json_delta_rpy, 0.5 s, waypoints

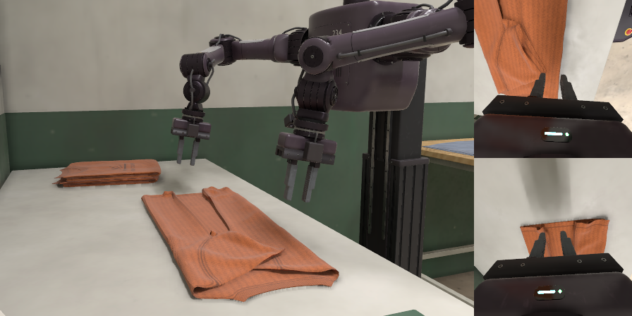R 460 -257 108, 17 -3 -98, -97 17 -18, 30. L 395 261 112, 17 -4 -98, -97 17 -18, 30. Base. Camera 887 1031 341, -41 -90 -16, -91 42 0

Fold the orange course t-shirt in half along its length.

{"right": {"position": {"x": 0.1, "y": -0.8, "z": -0.5}, "rotation": {"roll": -0.1, "pitch": -0.3, "yaw": 0.2}}, "left": {"position": {"x": 0.5, "y": -1.0, "z": 0.2}, "rotation": {"roll": 0.1, "pitch": -0.3, "yaw": 0.0}}, "base": {"forward": -2.6, "left": -127.9, "turn_left": 11.3}}
